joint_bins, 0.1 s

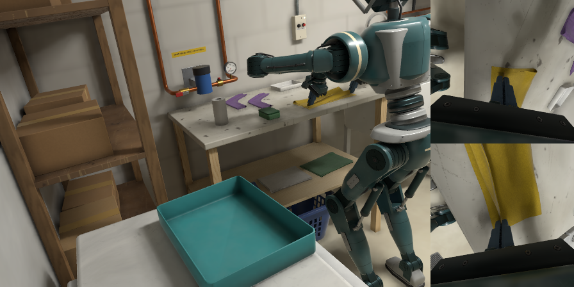R joints 87 39 -101 139 53 -90 13, 355 -115 909, 44 -1 -90, 90 0 44, 2. L joints 88 45 -104 143 51 -86 12, 345 139 908, 44 -1 -90, 90 0 44, 2. Torso joints 377. Base. Camera -939 1079 1390, 88 -30 -38, -37 -92 -14

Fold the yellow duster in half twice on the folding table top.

128 128 128 128 128 128 128 7 128 129 128 128 127 129 128 12 128 128 128 128
